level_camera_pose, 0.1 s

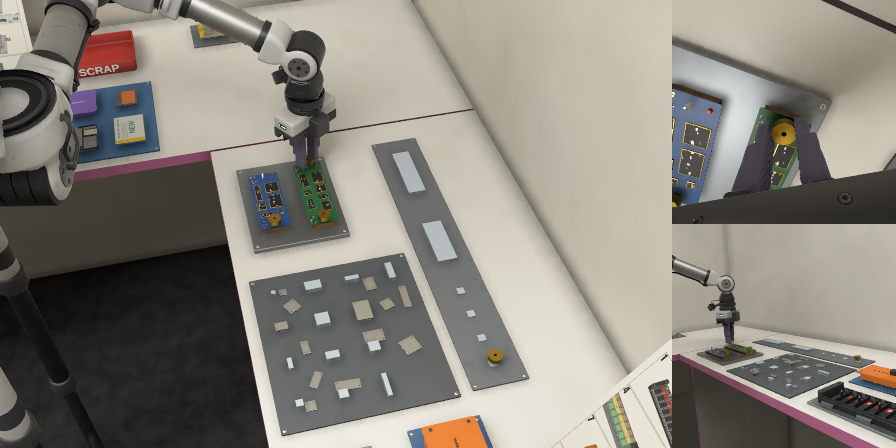R -59 978 1096, 0 100 0, 68 0 73, 20. Base. Camera 1018, 0 73 69, 100 0 0
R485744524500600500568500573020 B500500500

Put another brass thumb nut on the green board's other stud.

R485745524500600500568500573000
